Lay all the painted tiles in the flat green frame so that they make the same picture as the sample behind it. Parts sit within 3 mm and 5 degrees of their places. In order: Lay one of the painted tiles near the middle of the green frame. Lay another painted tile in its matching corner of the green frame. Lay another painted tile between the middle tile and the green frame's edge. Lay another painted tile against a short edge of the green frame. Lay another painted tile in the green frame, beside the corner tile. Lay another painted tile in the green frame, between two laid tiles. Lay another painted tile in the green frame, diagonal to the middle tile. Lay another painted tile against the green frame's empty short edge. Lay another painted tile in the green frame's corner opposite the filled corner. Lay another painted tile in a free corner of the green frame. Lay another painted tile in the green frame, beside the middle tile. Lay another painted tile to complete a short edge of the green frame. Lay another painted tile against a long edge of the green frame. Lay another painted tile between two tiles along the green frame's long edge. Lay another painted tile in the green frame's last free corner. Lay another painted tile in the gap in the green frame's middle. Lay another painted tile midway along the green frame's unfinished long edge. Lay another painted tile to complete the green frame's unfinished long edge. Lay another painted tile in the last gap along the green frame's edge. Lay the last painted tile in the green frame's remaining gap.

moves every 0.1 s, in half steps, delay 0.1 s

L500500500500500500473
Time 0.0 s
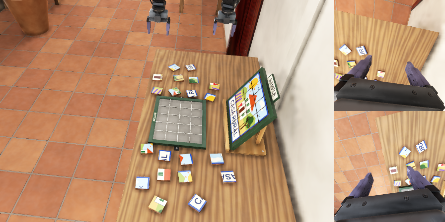C545 R495694605500600500600500491094e512647694 L589699617500600500600500490094e630652697

L497500506
L492500513
L482504524
L474506537
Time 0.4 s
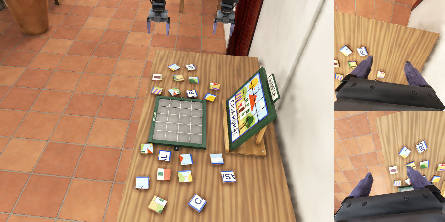C545 R495694605500600500600500491094e512647694 L586699620500600500600500490073e630653699

L466506549500502500500
L461506557500508500500
L459504558500532500500
L458504560500564500500
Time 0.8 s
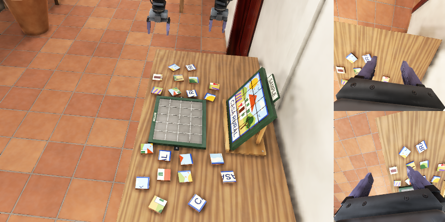C545 R495694605500600500600500491094e512647694 L579700630500600500599500484067e631653703

L458504560502582500500
L459502558502588500500
L462502553500578500500
L469502544500564500500
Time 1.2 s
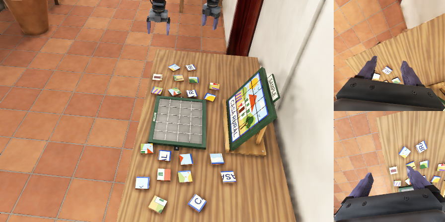C545 R495694605500600500600500491094e512647694 L569701645500600500567500425067e630654710

L479498529500544500500
L488494514502522500500
L495496505502508500500
hold
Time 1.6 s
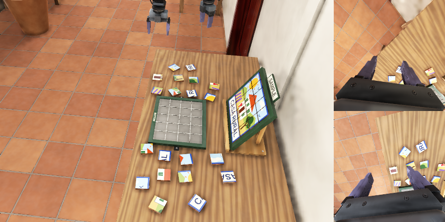C545 R495694605500600500600500491094e512647694 L566700649500600500548500412067e629654712

L502500500500500500500
hold
hold
B503500498
B510500492
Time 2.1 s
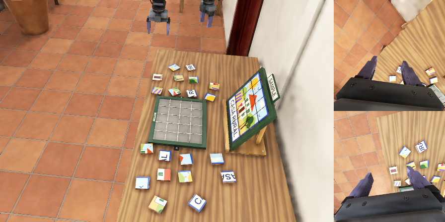C545 R494694605500600500600500490094e512647693 L566700649500600500548500412067e629654711

B520500484
B530500476
B540500469
B547500463
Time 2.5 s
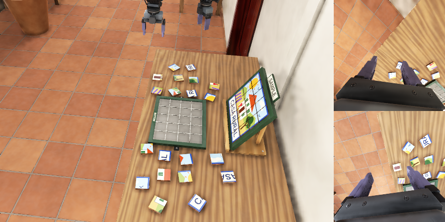C545 R484694599500600500599500484094e508647686 L559700638500600500542500409067e626654696

B554499458
B559498454
B563498451
B565499449
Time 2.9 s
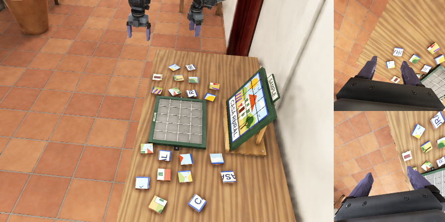C545 R466694589500600500596500472094e501647675 L544700619500600500530500405067e620654672

B565498448
B564498449
B563498451
B559499454
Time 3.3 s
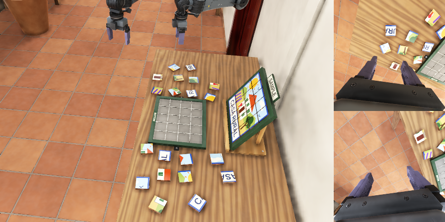C545 R437694580500600500589500455094e485647656 L519700595500600500513500401067e601654630

B553499458
B546499463
B539499469
B530500476
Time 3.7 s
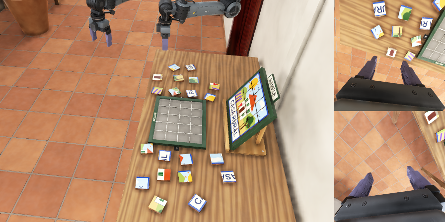C545 R417693576500600500583500445094e474647646 L500700581500600500501500400067e586654607

B520500484
B510500492
hold
hold
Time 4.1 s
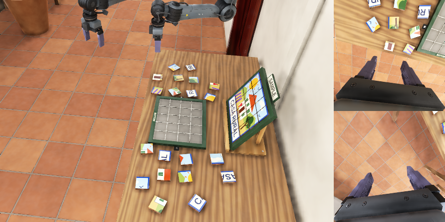C545 R411693576500600500582500442094e470647644 L495700578500600500498500400067e581654602

hold
hold
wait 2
R500504500 L500504500
R500512500e500512500 L500512500e500512500
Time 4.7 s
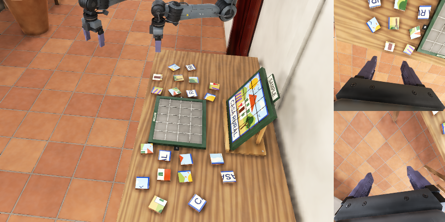C545 R412694576500600500582500442094e471647644 L495700579500600500498500400067e581654602

R500526500e500528500 L500524500e500528500
R501538502e500538500 L500538500e500538500
R500546500e500540500 L500548500e502540499
R500550500e500540500 L500550500e501540497
